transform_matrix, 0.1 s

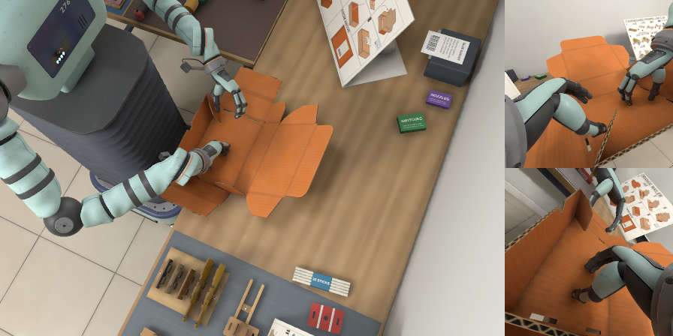R 414 -30 15, 0 1 -100, 24 97 1, 43, tips 13 10 104, 18 66 106, 3 67 105. L 392 101 53, 17 -64 -75, -98 -2 -20, 52, tips 12 -7 104, 18 -72 106, 3 -72 105. Base. Camera 808 -355 1212, -23 27 -94, 90 43 -9
right matrix: -0.971 0.238 0.001 0.414 0.238 0.971 0.008 -0.030 0.001 0.008 -1.000 0.015; gripper: 0.043; thumb: 0.013 0.010 0.104; index: 0.018 0.066 0.106; middle: 0.003 0.067 0.105
left matrix: -0.115 -0.979 0.169 0.392 -0.768 -0.020 -0.640 0.101 0.630 -0.203 -0.750 0.053; gripper: 0.052; thumb: 0.012 -0.007 0.104; index: 0.018 -0.072 0.106; middle: 0.003 -0.072 0.105
base: 0.000 0.000 0.000

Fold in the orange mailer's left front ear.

right matrix: -0.970 0.242 -0.001 0.414 0.242 0.970 0.000 -0.031 0.001 0.000 -1.000 0.009; gripper: 0.044; thumb: 0.013 0.013 0.104; index: 0.018 0.069 0.106; middle: 0.003 0.070 0.106
left matrix: -0.054 -0.994 0.095 0.374 -0.768 -0.020 -0.640 0.081 0.638 -0.108 -0.763 0.040; thumb: 0.013 -0.008 0.104
